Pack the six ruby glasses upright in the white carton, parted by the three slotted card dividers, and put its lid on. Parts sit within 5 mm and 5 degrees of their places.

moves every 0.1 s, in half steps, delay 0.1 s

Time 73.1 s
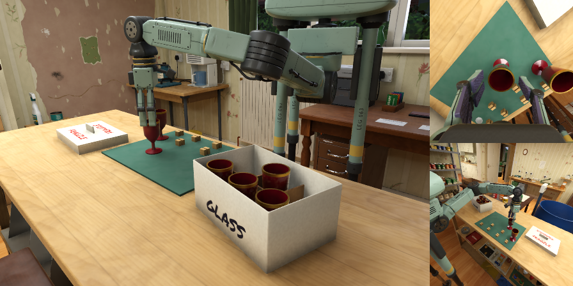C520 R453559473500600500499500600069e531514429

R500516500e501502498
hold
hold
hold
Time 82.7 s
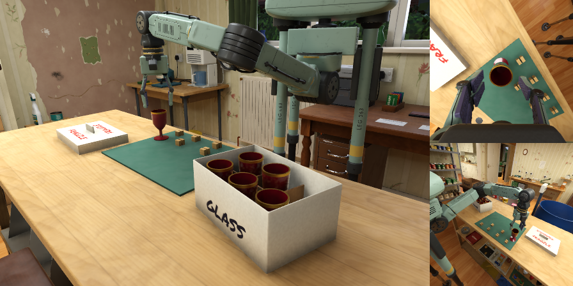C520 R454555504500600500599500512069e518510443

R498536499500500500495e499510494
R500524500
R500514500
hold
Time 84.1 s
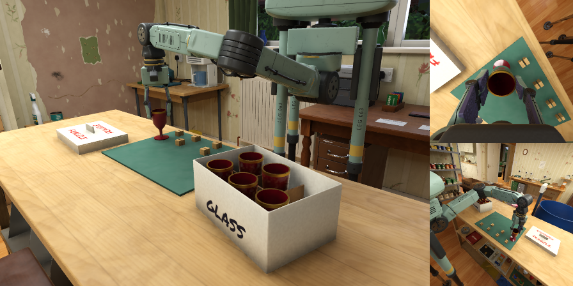C520 R454560504500600500599500512050e518512442

R540442435500502500500e552472460
R551458414500504500500e566486443
R554472409498506499500e569496442
R557476408499508497500e572502444
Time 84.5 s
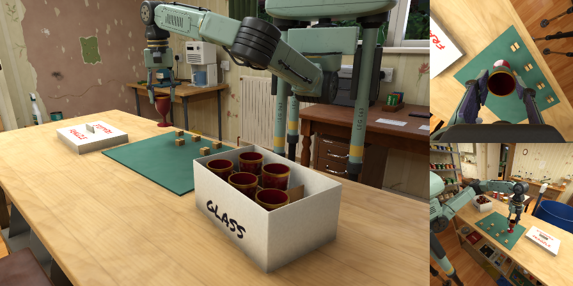C520 R461547492499600500599501510050e528507434

R556476410499508497500e571504449
R555478407500508500500e575508451
R555478407498508499500e573510457
R556478405499508497500e575512461
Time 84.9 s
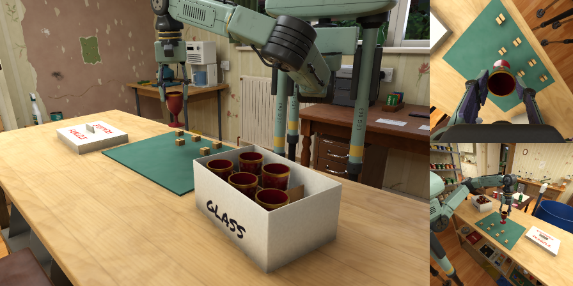C520 R474541473499600500600501504050e544508423

R556478410499508497500e576506468
R557480408498508499500e589488477
R557482408500508500500e587488483
R556484410500508500500e578496486
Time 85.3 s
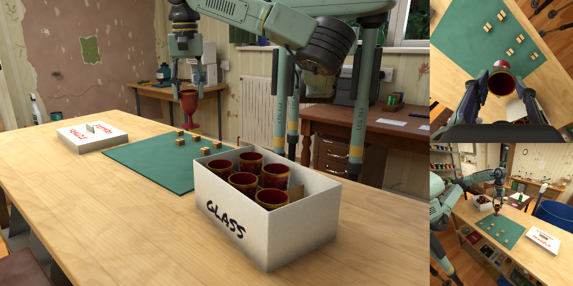C520 R486537452500600500600500498050e562508416

R555486407499508497500e581490493
R556486405498508499500e576492497
R555488407500508500500e569502497
R555492407500508500500e569492504
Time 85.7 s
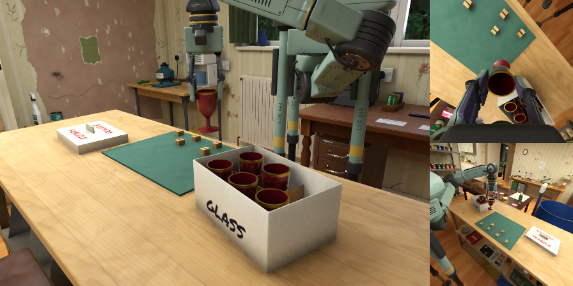C520 R499534432500600500600500492050e580507414

R558496407498508499500e563494505
R557496408498508499500e557502504
R555498407498508499500e553492510
R556500405498506499500e546492510
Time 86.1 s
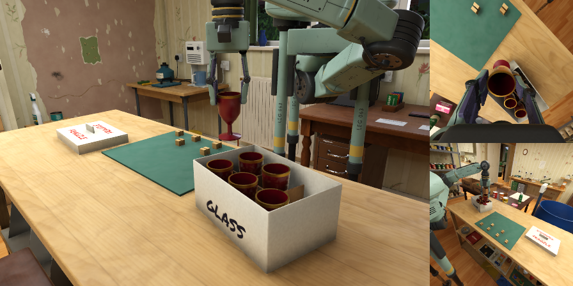C520 R511532412500600501599500486050e594507414

R557500408500506500500e540508504
R558500407500508500500e531514501
R555500407498508499500e526500507
R556500405498508499500e523486512
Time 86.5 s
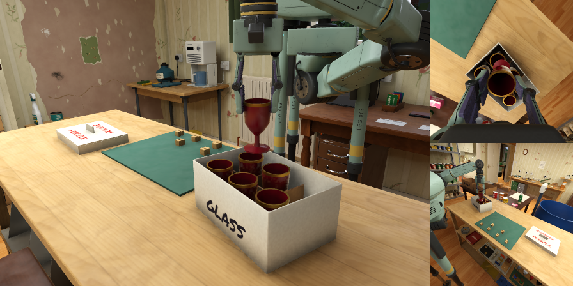C520 R524532392500600501598500480050e603508416

R556498410497506501500e515492507
R547498421497504501500e506502502
R538500434e499504497
R524500459e497502498
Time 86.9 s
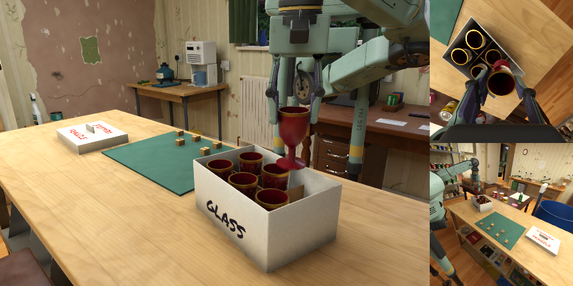C520 R536532373500600501597500476050e606507417

R511500479e498502499
R503500492e498502499
R499500497e498498499
hold
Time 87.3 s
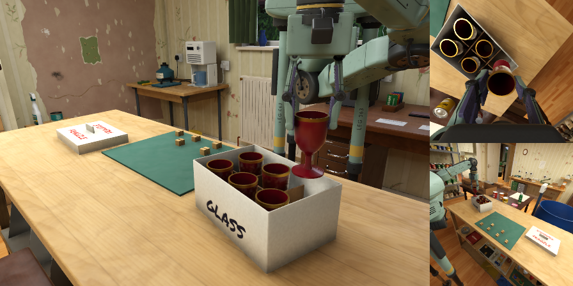C520 R540532367500600500597500476050e606508417

hold
hold
R500534500
R500570500
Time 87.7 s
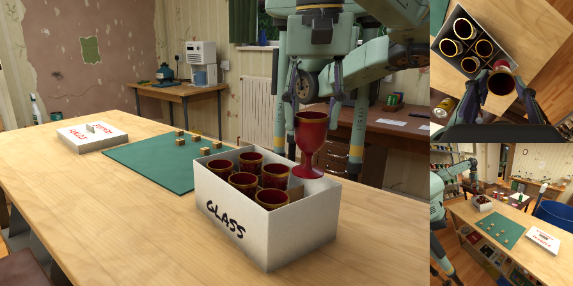C520 R540533367500600500597500476050e606507417

R500592500e529544492
R500594500e528544494
R501576503e522538495
R500556500e514528497
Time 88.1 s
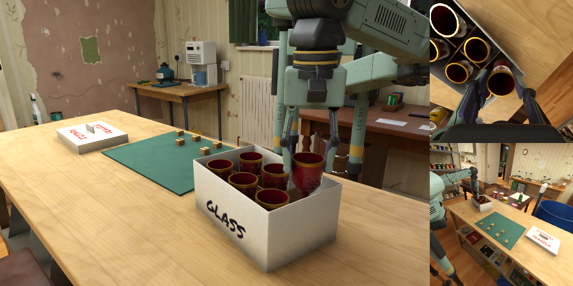C520 R540553367500600500597500476050e611517415

R500542500
R500534500
R500524500
R500514500
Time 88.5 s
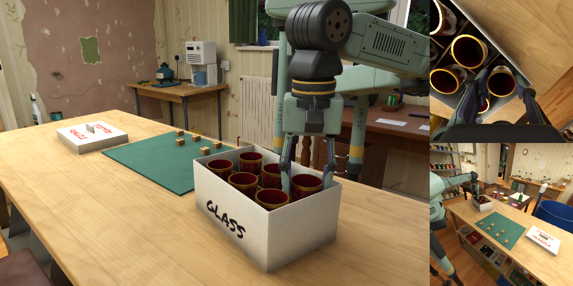C520 R540562367500600500597500476050e613522414

hold
hold
R500502500500500500510
R500498500500500500508
R500478500
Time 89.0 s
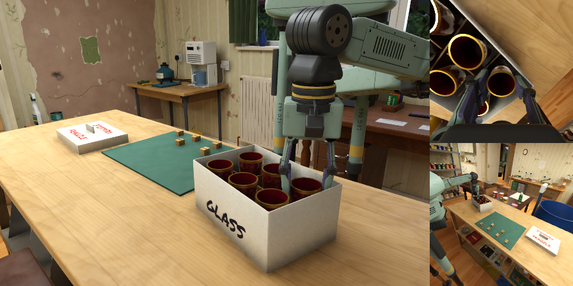C520 R540563367500600500597500476050e614523414

R499454502
R499446502e490468505
R500452500e490470505
R501464498e492478505
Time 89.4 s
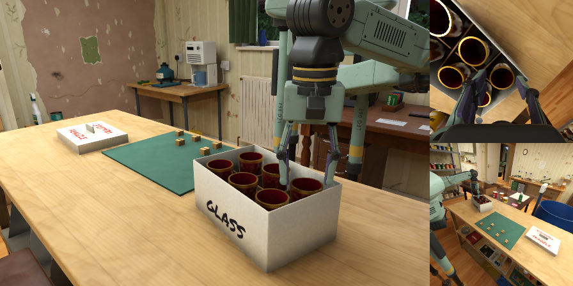C520 R540555367500600500597500476058e612519415

R500476500
hold
R500498500
hold
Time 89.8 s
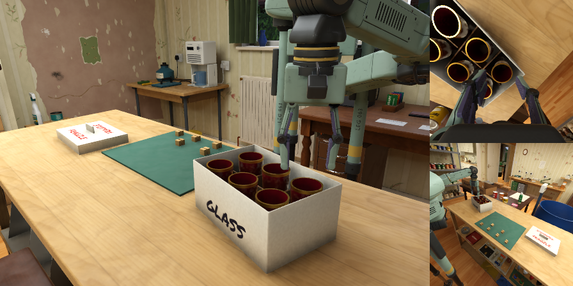C520 R540549367500600500597500476058e611516415

hold
B501497496
B505491486
B509482472
B513473459
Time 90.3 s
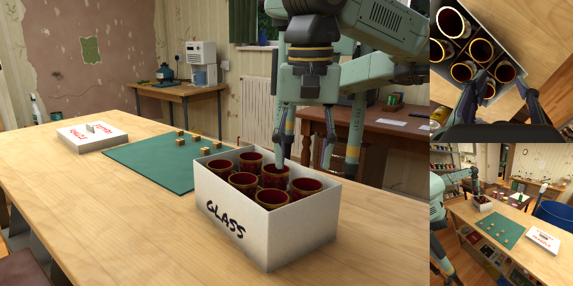C520 R536549368500600500597500474058e607516415

B516466450
B517465447
B516467449
B514471456
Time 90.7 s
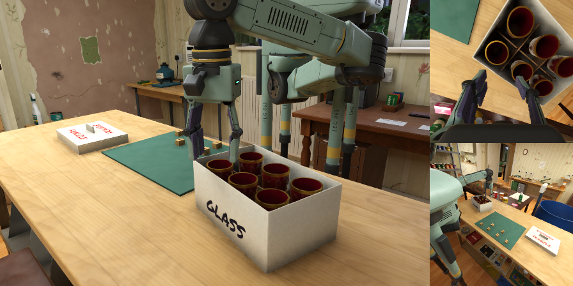C520 R496550380500600500592500461058e574516417

B510479468
B506489482
hold
hold
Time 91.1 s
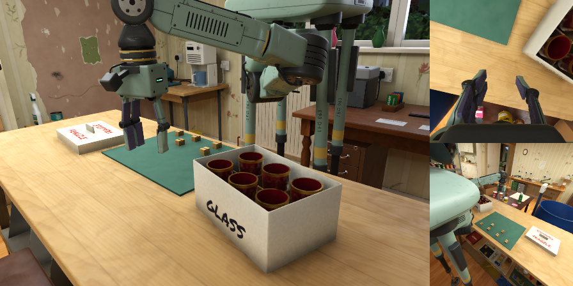C520 R468550392501600500588499452058e550516421

hold
hold
hold
hold
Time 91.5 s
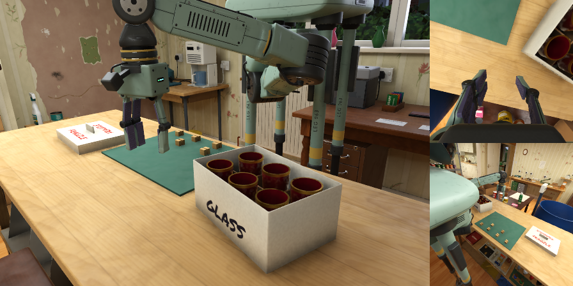C520 R469549392500600500588500452058e550516421

hold
R480500530500496500470
R460502562500490500466
R444502583500482500500e467488503
